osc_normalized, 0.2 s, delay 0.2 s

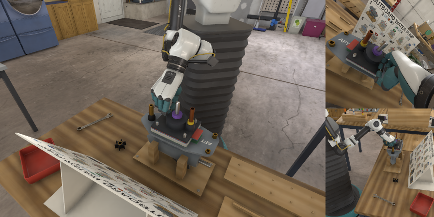R 446 -341 191, 0 0 -100, 70 -71 0, 0, tips 19 35 105, 21 55 107, 6 43 70, -10 40 62, -21 39 56. Base. Camera 890 -467 562, -77 18 -61, 22 98 1

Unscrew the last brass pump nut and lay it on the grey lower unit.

[-0.005, 0.002, -0.001, 0.001, 0.008, -0.530, 0.83, -0.001, -0.012, 0.002, -0.002, 0.012, 0.003, 0.000, 0.000, 0.000, 0.000, 0.000, 0.000, 0.000, 0.000, 0.000, -0.001, 0.000, -0.001]
